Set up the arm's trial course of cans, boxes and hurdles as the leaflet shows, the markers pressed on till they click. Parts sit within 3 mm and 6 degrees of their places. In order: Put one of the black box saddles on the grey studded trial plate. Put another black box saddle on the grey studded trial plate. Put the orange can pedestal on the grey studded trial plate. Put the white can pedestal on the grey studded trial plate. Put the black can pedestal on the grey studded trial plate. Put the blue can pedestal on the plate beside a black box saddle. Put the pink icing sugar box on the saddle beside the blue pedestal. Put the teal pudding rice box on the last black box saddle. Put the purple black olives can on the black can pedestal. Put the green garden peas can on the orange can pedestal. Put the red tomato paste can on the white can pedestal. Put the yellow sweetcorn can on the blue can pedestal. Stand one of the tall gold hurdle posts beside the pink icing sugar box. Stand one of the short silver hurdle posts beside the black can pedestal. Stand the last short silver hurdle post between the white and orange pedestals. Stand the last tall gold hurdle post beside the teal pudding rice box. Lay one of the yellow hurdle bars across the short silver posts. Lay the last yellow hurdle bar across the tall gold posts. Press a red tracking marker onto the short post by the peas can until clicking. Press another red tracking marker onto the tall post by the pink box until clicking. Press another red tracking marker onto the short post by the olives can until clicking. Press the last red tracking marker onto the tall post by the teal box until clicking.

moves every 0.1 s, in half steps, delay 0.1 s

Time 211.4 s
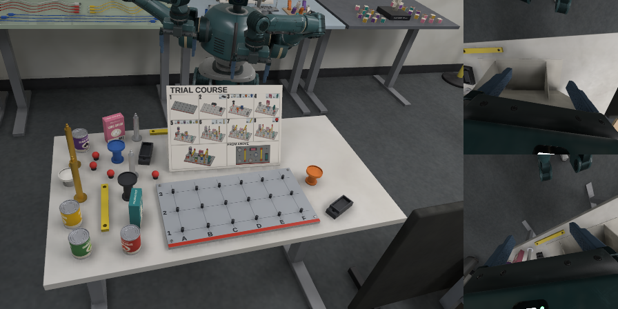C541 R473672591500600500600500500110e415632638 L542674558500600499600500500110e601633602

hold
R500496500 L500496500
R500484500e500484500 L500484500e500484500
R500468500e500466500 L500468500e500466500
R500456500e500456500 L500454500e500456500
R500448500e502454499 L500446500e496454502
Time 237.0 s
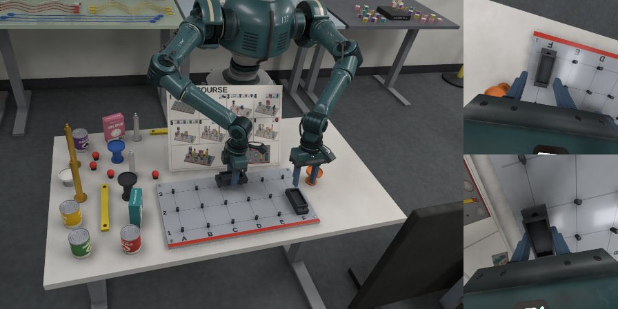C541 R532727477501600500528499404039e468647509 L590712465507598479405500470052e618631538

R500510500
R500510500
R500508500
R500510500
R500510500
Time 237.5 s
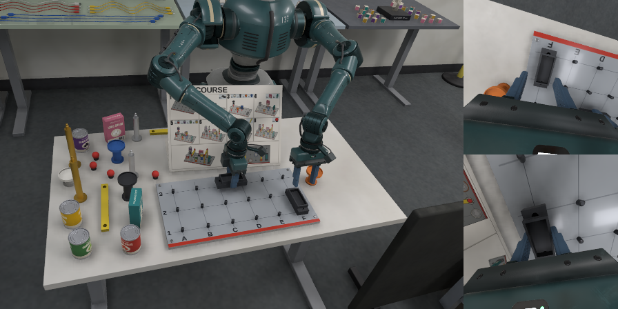C541 R533729476501600499528499404039e469649509 L590712465507598479405500470052e618631538

R500510500
R500508500
hold
R500502500
hold
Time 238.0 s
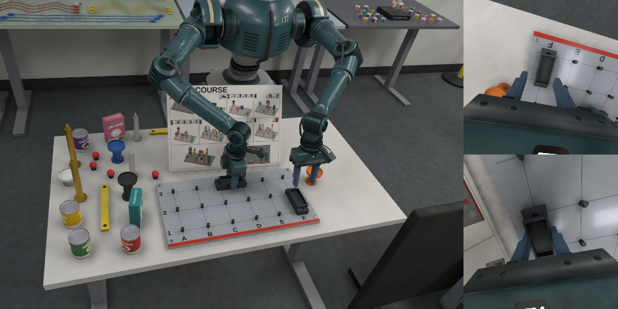C541 R533731477501600499529499404039e469650509 L590712465507598479405500470052e618631538

hold
R500500500500500500513
R500496500 L503500503
R500478500 L515500520503500501500
R500456500e491474499 L527500541
R508442503500502500500e495468498 L543500562505500502500e569472521
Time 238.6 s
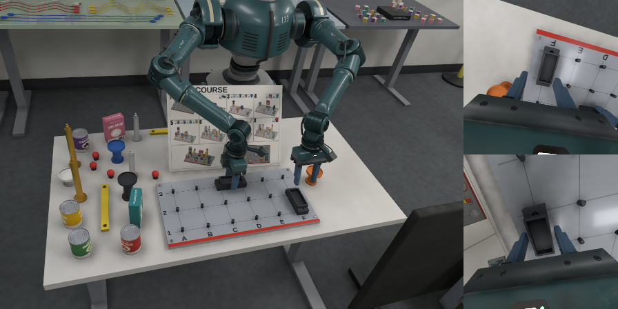C541 R532728476501600499529499404052e469649509 L592712467506598480405500470052e620630538

R519442505501504497528e500472496 L551500578507500501500e586478532
R541458509502508495500 L558502584508500503500e585476539
R564474515503512490500 L560502588510500503500e578474544
R586486519504516488500 L561502592510500503500e587492553
R600492522505520485500 L561500592510500503500e584498558
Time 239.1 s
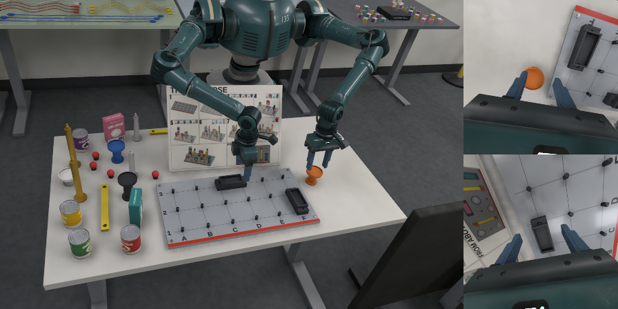C541 R546717480508600501520499402080e474644507 L608713492504599487405500470052e647622550

R605492524504520483500 L561502592510500503500e580504564
R605492524501520482500 L561502592510500503500e576508570
R604492522500520483500 L561502592510500503500e569508573
R604492522500520483500 L560502590509500501500e565514579
R604492522501522482500 L559502586509500501500e557514581
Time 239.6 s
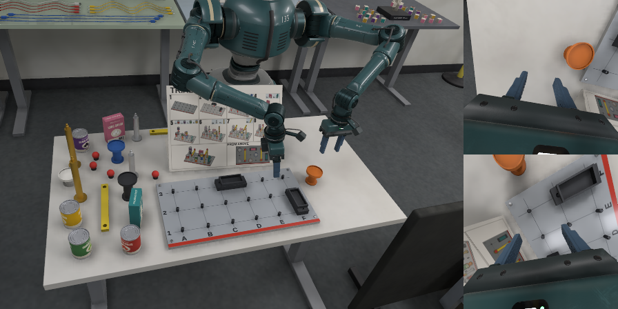C541 R574714486523597500500500400080e490647505 L625713516502600495405500470052e667624570

R606492521500520483500 L551502578508500503500e551522583
R606492521498520484500 L541500563507500501500e540524572
R602492521498520484500 L530502546
R589498518498518486500 L515500522
R573504514499514487500 L505500507503500501500
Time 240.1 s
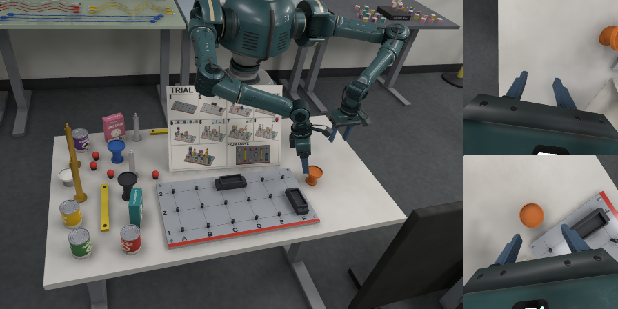C541 R600713491536593494483500401080e505649506 L635713531501600499405501470052e676628585

R549516510498510490500
R528526506498506494500
R512518504
hold
R500500500
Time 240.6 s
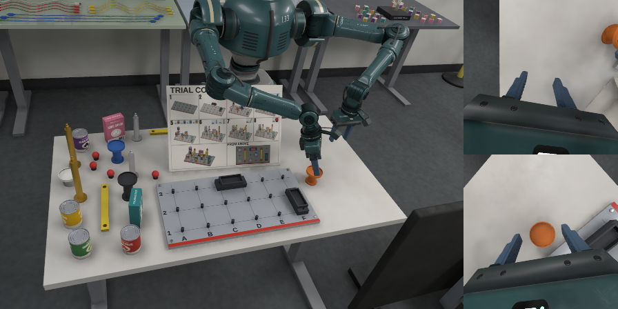C541 R609716493540591491477501403080e514653508 L635713531500600500405500470052e676628586

hold
R500504500
R500520500
R500536500
R498542501
R500540500500500500466
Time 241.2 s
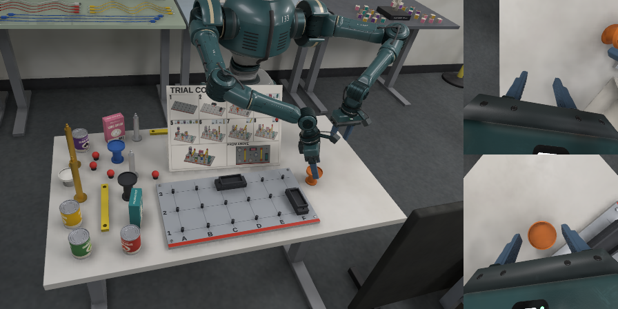C541 R609723493540591491477501403080e515656509 L635713531500600500405500470052e676628586

R500526500
R500510500
hold
hold
R500500500
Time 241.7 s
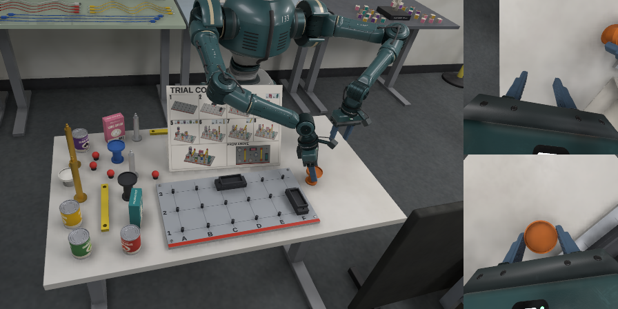C541 R609726493540591491477501403059e515658510 L635713531500600500405500470052e676628586

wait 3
R500478500
R497456499
R487438490500502500500
R474432478
R452440461500504500500
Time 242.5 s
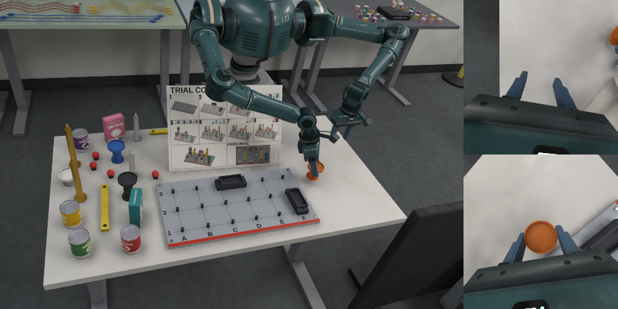C541 R608718492540591491476501403059e513654508 L635713531500600500405500470052e676628586

R433454447500506500500
R422472437500508500500
R417490435501508502500
R416498433501510502500
R416500433500510500500
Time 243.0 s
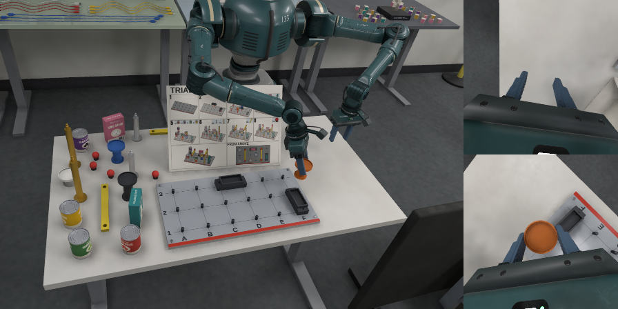C541 R588708476539591488470500405059e493648505 L635713531500600500405500470052e676628586

R416500433500508500500
R414502433500508500500
R414504433500508500500
R416506433500510500500
R417508435500510500500
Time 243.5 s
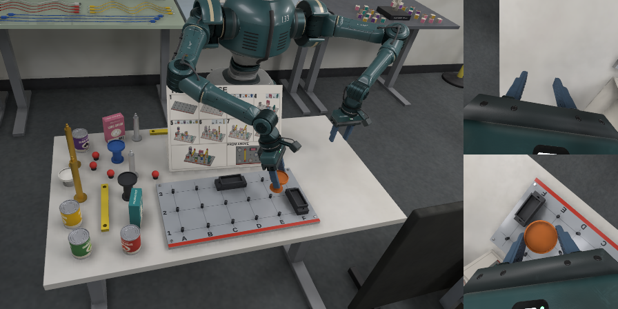C541 R567708460538591485463500407059e482648506 L635713531500600500405500470052e676628586

R416510433500508500500
R416510433498508501500
R418510436498508501500
R427512443500508500500
R440518453500506500500
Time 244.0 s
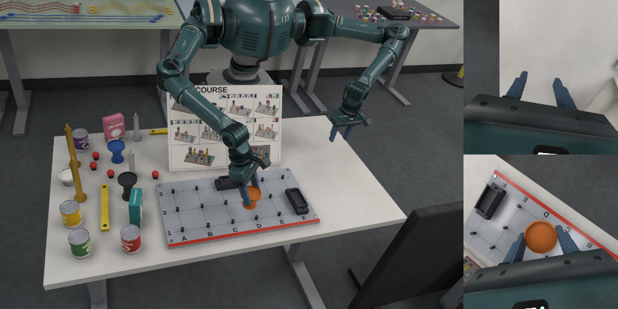C541 R542711440537591482455500411059e474650508 L635713531500600500405500470052e676628586

R461528468500504500500
R481534484
R494524496
hold
hold
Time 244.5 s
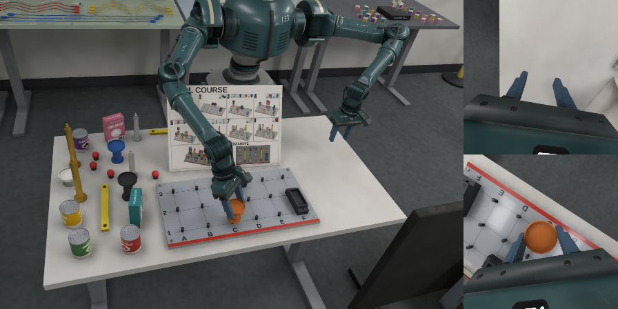C541 R535718435537591481453501412059e476653508 L635713531500600500405500470052e676628586

R500500500
R501504497
R502508499
R500510500
R500510500
R500508500
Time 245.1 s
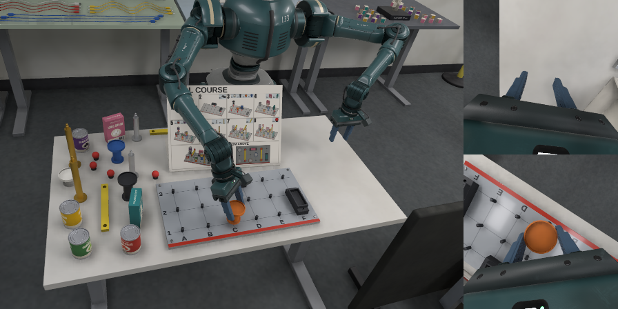C541 R535719434536591481453501412059e477654508 L635713531500600500405500470052e676628586

R501508502
R500508500
R500510500
R500508500
R500508500
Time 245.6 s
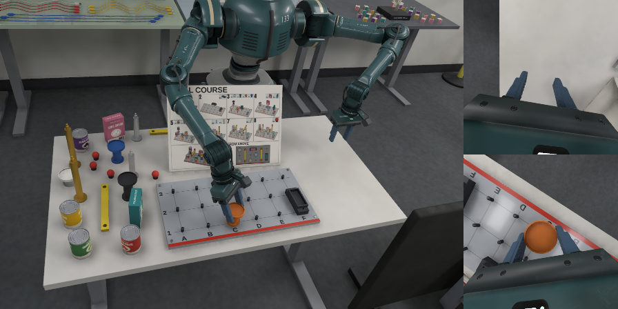C541 R535722435537591481453501412059e478655508 L635713531500600500405500470052e676628586

R500510500
R500510500
hold
hold
hold
hold
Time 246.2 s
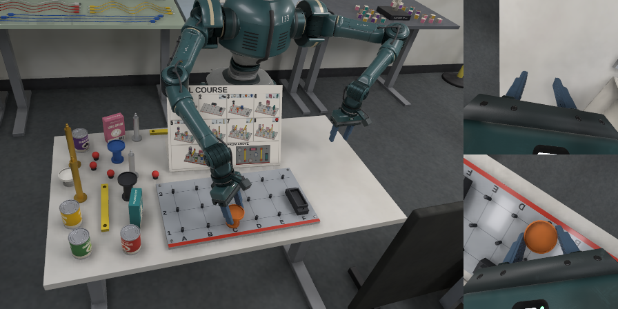C541 R535723435537591481453501412059e478656508 L635713531500600500405500470052e676628586

R500502500500500500513
R500498500
R500478500
R498454501
R491444510501498502500
R483446522502496504508e463464500
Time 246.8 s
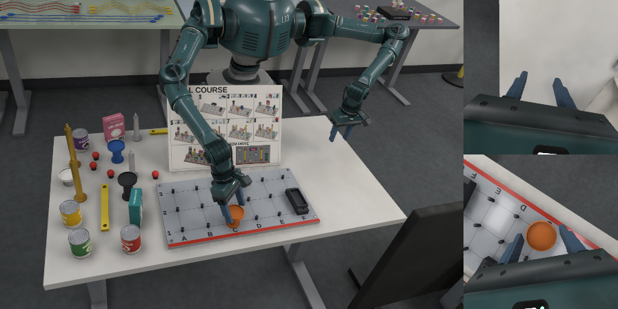C541 R535717435536591481453500412072e474652508 L635713531500600500405500470052e676628586

R465460540503492507500
R445476557506490510500
R430486567507488512500
R424488572508486514500
R417488573506484515500
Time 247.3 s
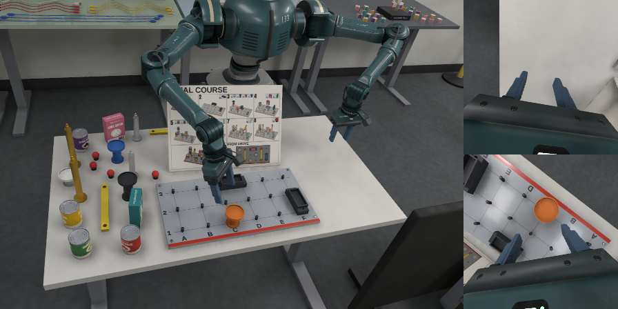C541 R522709448530595487460500408080e456645515 L635713531500600500405500470052e676628586

R414488570507482517500
R410486565507482517500
R408486559507484517500
R403486553507484517500
R401486549506482519500
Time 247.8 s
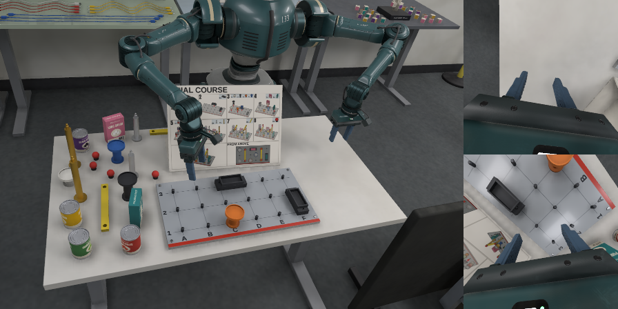C541 R498705466516599495475499403080e439641527 L635713531500600500405500470052e676628586

R396486542504482520500
R396486536503482518500
R394484531503482518500
R393484524504482520500
R392484516504482520500
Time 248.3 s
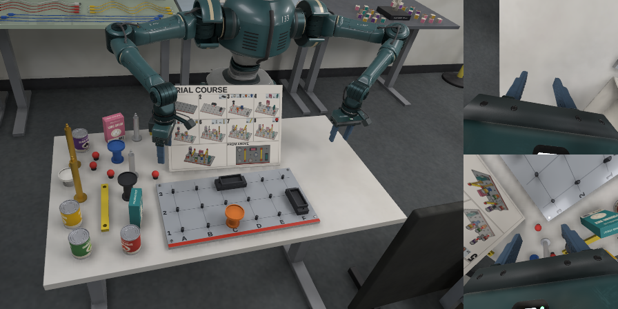C541 R472702476501600499490499401080e430638538 L635713531500600500405500470052e676628586

R390486510501484519500
R389494504499484520500
R391504497499484520500
R395520491499484518500
R397532486498484516500
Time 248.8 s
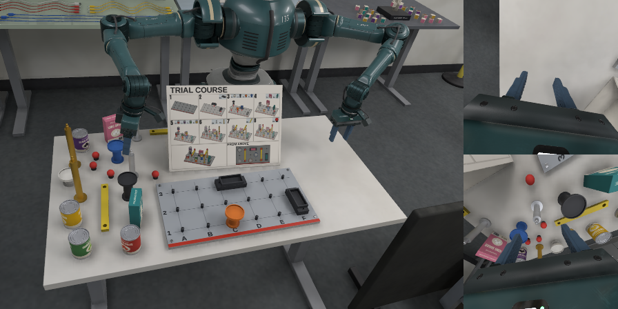C541 R440700478482598498508499400080e423637550 L635713531500600500405500470052e676628586

R397538481498486516500
R400538478498486516500
R402538473496484517500
R405538470496486517500
R411538467495488515500
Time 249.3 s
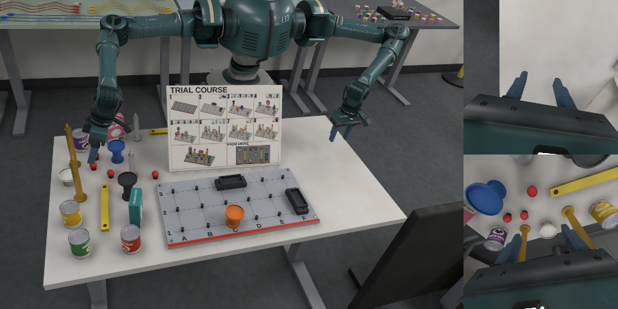C541 R412710472468595493522500402080e424639548 L635713531500600500405500470052e676628586

R423540469496488512500e514508471
R448542478497492508500
R474536485497496503500
R493524494
R499508498498500501500
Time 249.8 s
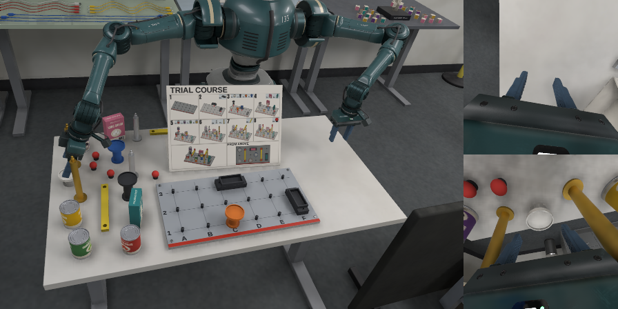C541 R397720467462592488529500404080e427641542 L635713531500600500405500470052e676628586

hold
hold
R501518497
R501536497
R500544500
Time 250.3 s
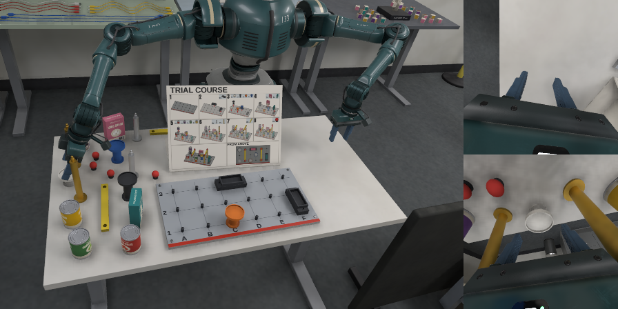C541 R397722467462592488529499404080e428642542 L635713531500600500405500470052e676628586

R500540500500500500466
R500524500
R500510500
hold
hold
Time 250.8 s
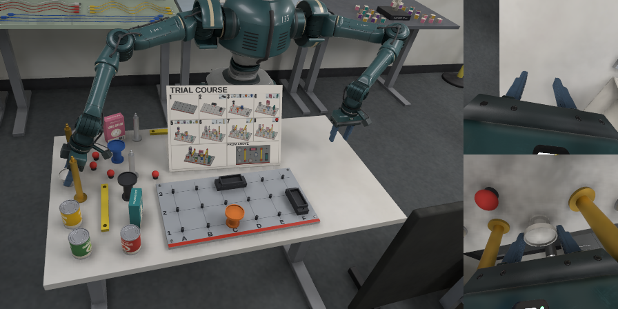C541 R397730467461591488528499404059e430645539 L635713531500600500405500470052e676628586

R500478500500500500490
R500454500500500500490
R500426500500500500490
R500412500
R504410500
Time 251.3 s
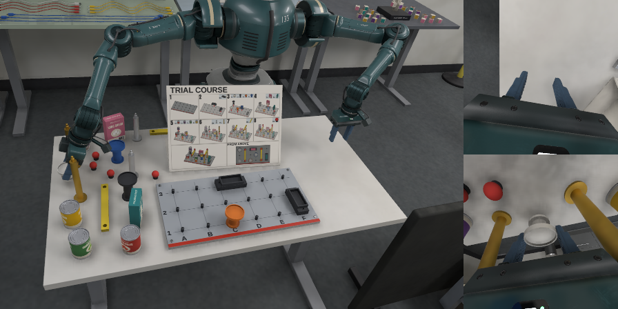C541 R398718466462591488529499404059e426640544 L635713531500600500405500470052e676628586

R515424500500498500500
R540446499500496500500
R564468498500492500500
R586480495500488500500
R602484491500486500500
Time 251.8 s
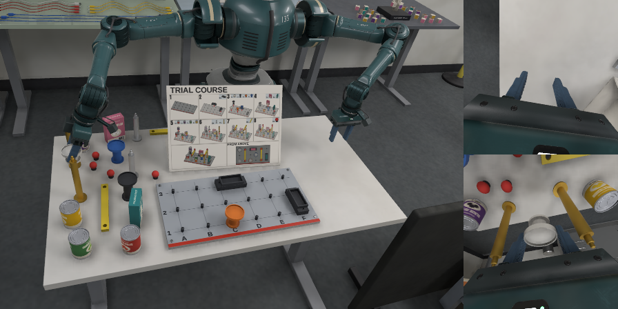C541 R408703466462591485533499406059e424638548 L635713531500600500405500470052e676628586

R608484484502486499500
R608484480502486499500
R607486476500484500500e521496461
R605486470500484500500e526496457
R602486465500484500500e535496447
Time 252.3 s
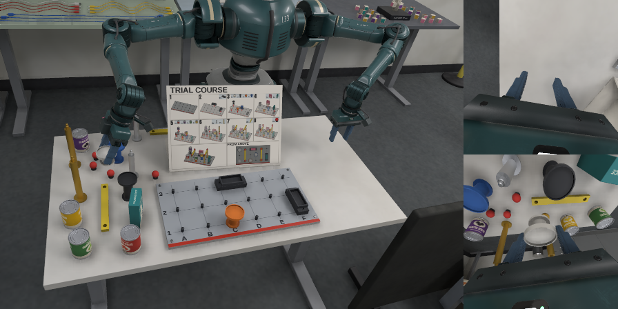C541 R437698461464591481546499411059e429637539 L635713531501600500405500470052e676628586

R603486460500484500500
R600490455500484500500
R598498449500486500500
R594502444499486498500
R590506440499484498500
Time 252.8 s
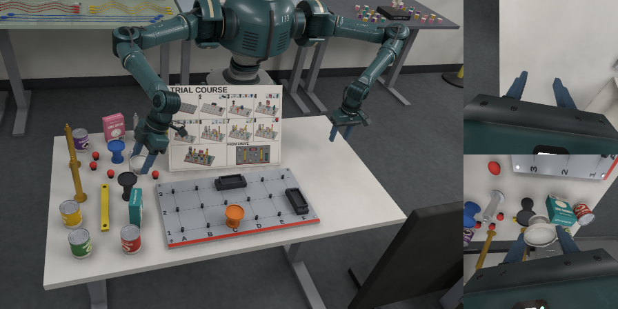C541 R462696450467591477557500418059e440637526 L635713531501600500405500470052e676628586

R583524440500484500500
R577544440500486500500
R570556439498488501500
R565560437498488501500
R556564442498488501500
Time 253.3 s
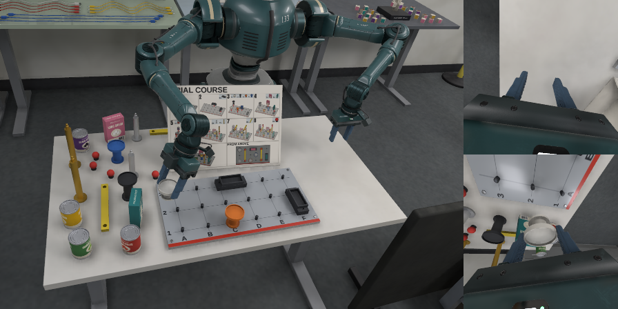C541 R486706432471592473568500427059e466644510 L635713531501600500405500470052e676628586

R549564450497490499500
R529556466497492499500
R512546482
R501526493
hold
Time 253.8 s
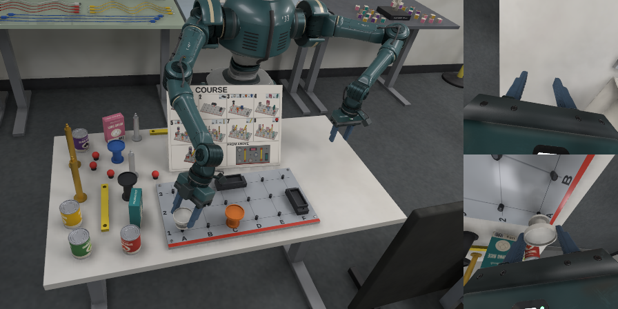C541 R494720423473592470573499431059e481651507 L635713531500600500405500470052e676628586

R500500500
hold
hold
R500504500
R500508500501500502500
R500510500
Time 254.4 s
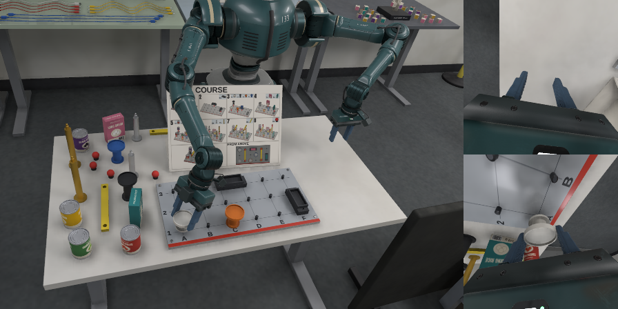C541 R495722423473592470573499431059e482652507 L635713531500600500405500470052e676628586

R500508500
R498508501
R500510500
R500510500
R500510500
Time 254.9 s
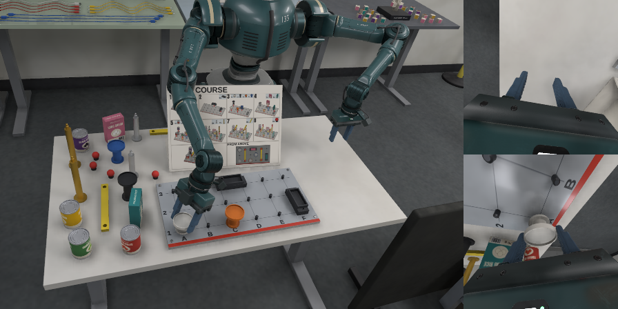C541 R495725423472591470573500431059e484653507 L635713531500600500405500470052e676628586

R500510500
R500510500
R500508500
R500508500
hold
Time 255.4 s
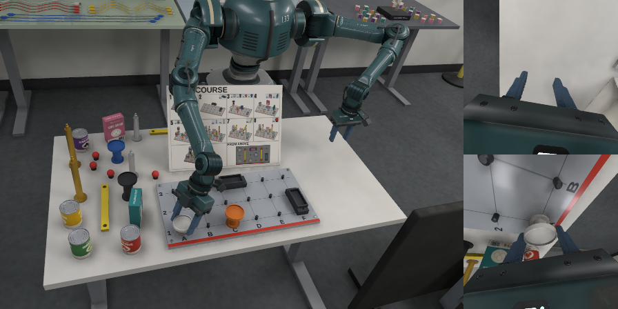C541 R495727423472591470573500431059e485655507 L635713531500600500405500470052e676628586

R500502500
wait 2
R500502500500500500513
R500498500
R500480500
R498456501
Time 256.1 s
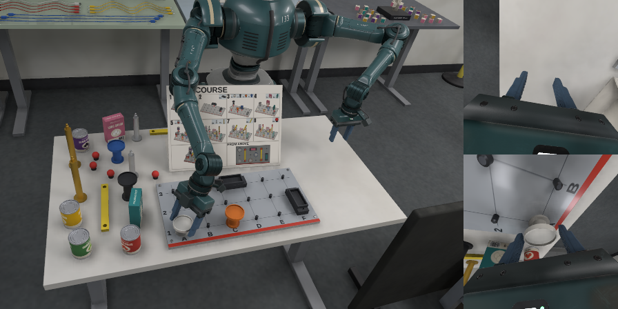C541 R495727423473591470573500431072e485655507 L635714531500600500405500470052e676628586

R492440506501500497500
R479436513503500497508
R461440527508500493500
R447446539511500491500
R435452548513500488500
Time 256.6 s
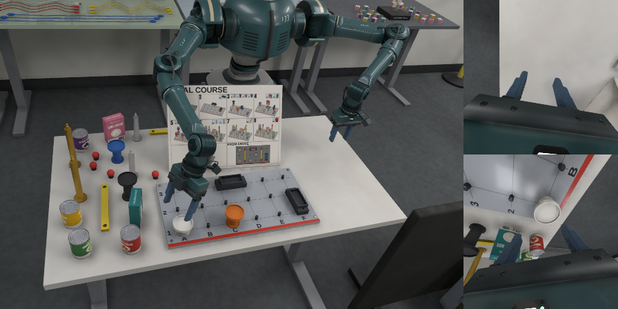C541 R487710428477594474573499432080e468645509 L635713531500600500405500470052e676628586

R431456552514500488500
R423468555516500487500
R422482558517500484500
R420494559517502484500
R420500559515502485500
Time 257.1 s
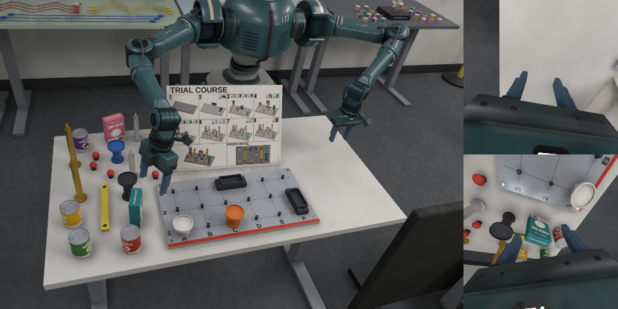C541 R467702443489599487573499431080e446641521 L635713531500600500405500470052e676628586

R422502558516500487500
R429504553514500488500
R445514540511500489500
R460526529508500494500
R478536515506500498500
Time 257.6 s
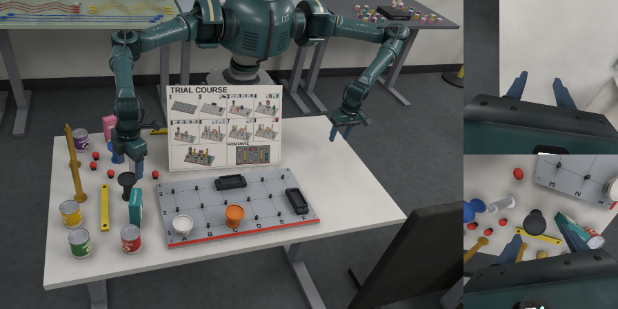C541 R451704455499600497573499431080e437641529 L635713531500600500405500470052e676628586

R490538508504500498500
R499524503
R500508500
hold
hold
R500518500
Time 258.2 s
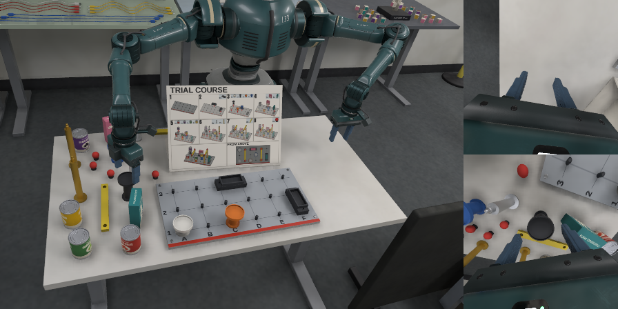C541 R449711456500600500573500431080e437643530 L635713531500600500405500470052e676628586

R500534500
R500540500
R500534500500500500466
R500522500
hold
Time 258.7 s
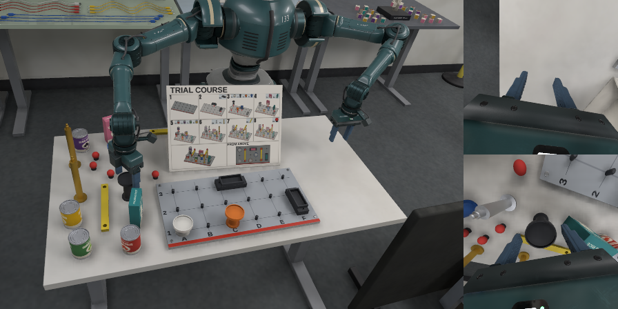C541 R449719457500600500573500431070e438646529 L635713531500600500405500470052e676628586

R500502500
hold
hold
R502480499500500500490
R507460501
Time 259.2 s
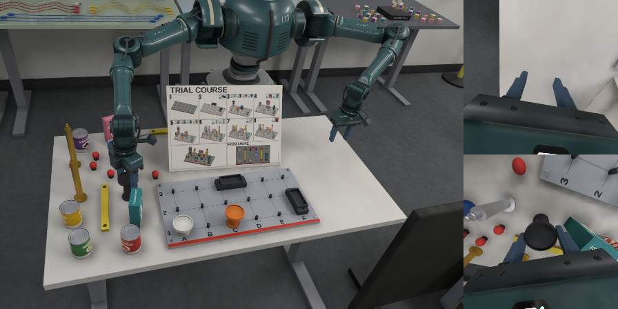C541 R449719456500600500573500431058e438646529 L635713531500600500405500470052e676628586

R521450504
R540454508e496478500
R565462510
R585470513
R597476515
